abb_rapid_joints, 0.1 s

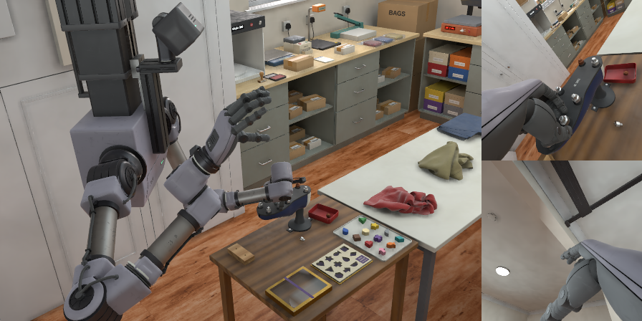R joints 14 71 139 -41 -36 125, 429 -272 830, 91 40 9, 0 -23 97, 96, tips 15 -12 123, 26 105 124, 5 106 125, -16 106 122, -40 102 103. L joints 11 0 91 -38 -111 96, 419 379 191, 0 0 -100, 30 -95 0, 24, tips 15 -27 124, 22 -66 125, 5 -66 125, -11 -40 66, -27 -37 59. Torso joints 579. Base. Camera 514 -1243 1232, -13 88 -46, 99 11 -7
T_ROB_R: MoveAbsJ [14.2,71.0,138.6,-40.5,-35.5,124.6], vmax, fine, tool0;
T_ROB_R: g_MoveTo 96.0;
T_ROB_R: Set_thumb [15.0,-12.1,123.1];
T_ROB_R: Set_index [25.9,105.5,124.4];
T_ROB_R: Set_middle [5.0,106.4,125.3];
T_ROB_R: Set_ring [-16.1,106.2,121.7];
T_ROB_R: Set_little [-39.7,102.0,103.2];
T_ROB_L: MoveAbsJ [11.3,0.3,91.5,-37.6,-110.8,96.4], vmax, fine, tool0;
T_ROB_L: g_MoveTo 23.7;
T_ROB_L: Set_thumb [14.9,-27.5,124.3];
T_ROB_L: Set_index [22.2,-66.1,125.5];
T_ROB_L: Set_middle [5.0,-66.3,125.0];
T_ROB_L: Set_ring [-11.3,-40.2,66.0];
T_ROB_L: Set_little [-27.0,-37.3,59.4];
Set_torso [579.1];
Set_base [0.0,0.0,0.0];

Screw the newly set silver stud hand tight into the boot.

T_ROB_R: MoveAbsJ [14.3,70.9,138.6,-40.4,-35.5,124.4], vmax, fine, tool0;
T_ROB_R: Set_index [25.9,105.4,124.4];
T_ROB_R: Set_ring [-16.1,106.2,121.8];
T_ROB_L: MoveAbsJ [11.2,0.3,91.5,-37.6,-110.7,96.5], vmax, fine, tool0;
T_ROB_L: g_MoveTo 21.5;
T_ROB_L: Set_thumb [14.9,-29.5,124.3];
T_ROB_L: Set_index [22.2,-64.1,125.5];
T_ROB_L: Set_middle [5.0,-65.3,125.0];
T_ROB_L: Set_ring [-11.5,-40.2,66.1];
T_ROB_L: Set_little [-27.2,-37.2,59.5];
Set_base [0.1,-0.1,0.0];
